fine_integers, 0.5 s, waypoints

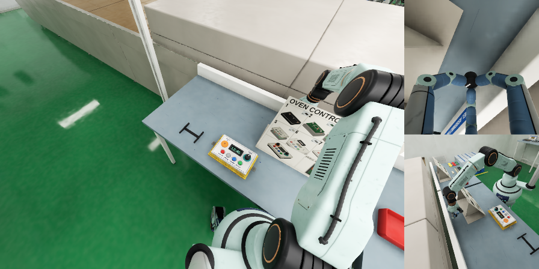R 585 -251 922, 5 -3 -100, 87 -49 5, 19, tips 0 -19 132, 15 8 132, -16 8 132. Base. Camera 38 218 1536, 51 6 -86, 12 -99 0
58465,-25122,92228,26727,15598,401,1940,0,-1877,13191,1500,754,13247,-1559,803,13229,0,0,0

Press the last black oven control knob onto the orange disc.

63546,-8114,96162,24226,19424,416,476,0,-1329,12857,604,266,12609,-722,365,12697,-14,5,0
